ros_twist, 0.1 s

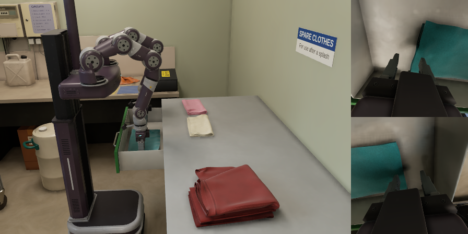R 261 -134 724, 0 0 -100, 0 -100 0, 56. L 259 256 723, -1 0 -100, 0 -100 0, 56. Base. Camera 402 -1639 1534, 3 92 -38, 100 -4 -2

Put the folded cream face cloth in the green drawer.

right_twist: {linear: {x: -0.004, y: -0.003, z: 0.110}, angular: {x: 0.00, y: 0.00, z: 0.00}}
right_gripper: {position: 0.056}
left_twist: {linear: {x: -0.003, y: -0.008, z: 0.111}, angular: {x: 0.00, y: 0.00, z: 0.00}}
left_gripper: {position: 0.056}
cmd_vel: {linear: {x: 0.000, y: 0.000}, angular: {z: 0.00}}
